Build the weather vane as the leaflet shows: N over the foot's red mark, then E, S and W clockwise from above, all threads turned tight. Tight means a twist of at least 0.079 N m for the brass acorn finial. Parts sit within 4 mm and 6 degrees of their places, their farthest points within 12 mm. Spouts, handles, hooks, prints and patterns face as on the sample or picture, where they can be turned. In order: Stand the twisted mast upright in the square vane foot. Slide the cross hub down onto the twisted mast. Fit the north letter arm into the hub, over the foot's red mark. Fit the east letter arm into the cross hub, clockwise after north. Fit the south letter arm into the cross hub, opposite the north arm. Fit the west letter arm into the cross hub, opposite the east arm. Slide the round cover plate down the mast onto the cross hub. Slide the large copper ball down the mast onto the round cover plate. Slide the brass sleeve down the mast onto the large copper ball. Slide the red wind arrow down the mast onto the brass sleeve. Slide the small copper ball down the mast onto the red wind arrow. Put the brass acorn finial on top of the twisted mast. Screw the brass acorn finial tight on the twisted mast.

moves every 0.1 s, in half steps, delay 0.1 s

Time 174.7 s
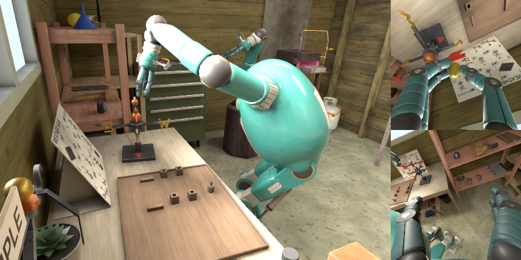C522 R551544641418550472480520596126t500425646i512574647m488574647e587580692 L450559487478597489494488401015t500515645i512484646m488482646e509533447

L454476557518464478500e455464589
L465482544514472480500e470468578
L477496527510480485500e480482554
L487506513507490491500e489494527
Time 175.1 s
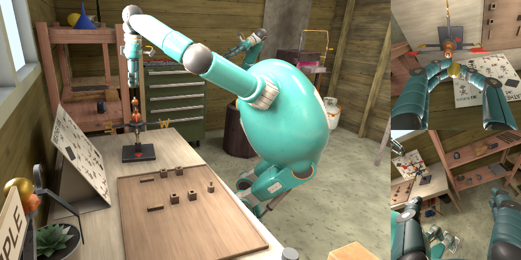C522 R551544641418550472480520596126t500425646i512574647m488574647e587580692 L441555498497600498518499402015t500515645i512484646m488482646e501527464

L494506503504496496500
Lt500481491m500518493
hold
hold
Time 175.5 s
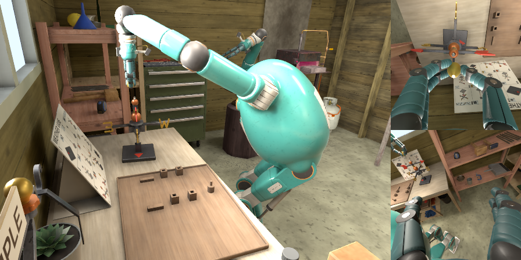C522 R551544641418550472480520596126t500425646i512574647m488574647e587580692 L440556499500600500521500402015t500515645i512484646m488482646e500526465

L504508502
L509518505
L511528507e508500483
L511534507
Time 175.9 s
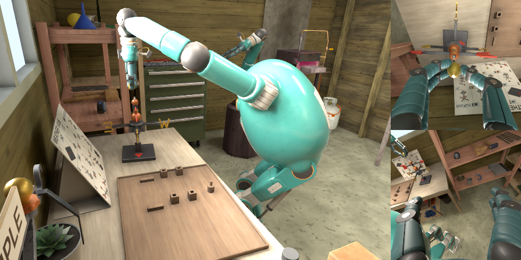C522 R551544641418550472480520596126t500425646i512574647m488574647e587580692 L442560500500600500521500402015t500515645i512484646m488482646e501527463

L509528505
L504518502
L500508500
L500502500
